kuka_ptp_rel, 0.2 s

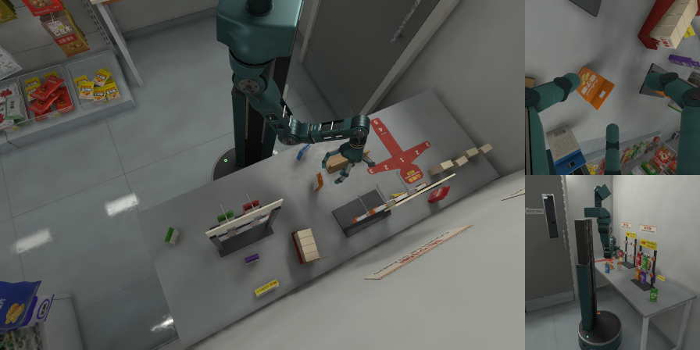R joints -92 23 105 -10 -110 137, 164 386 174, 54 -26 -80, 40 -76 52, 86, tips 0 -51 153, 44 26 153, -44 26 153. Torso joints 753. Base. Camera 641 107 1226, -35 -1 -94, -21 97 7

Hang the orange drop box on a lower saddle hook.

PTP_REL {A1 0.45, A2 1.30, A3 -3.53, A4 0.41, A5 0.62, A6 1.46}
GRIP(86.1)
